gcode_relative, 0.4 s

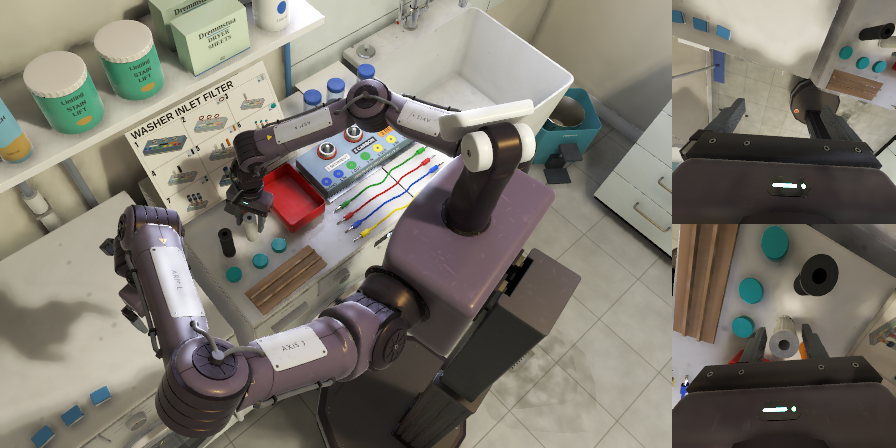R 555 35 73, -5 17 -98, 95 31 0, 50. L 438 368 326, 0 0 -100, 0 -100 0, 110. Base. Camera -34 510 1320, 28 -43 -86, -79 -61 5

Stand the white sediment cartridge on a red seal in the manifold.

T1 G91 G1 X0.5 Y-0.2 Z2.0 A0.0 B0.0 C0.0 S25.3
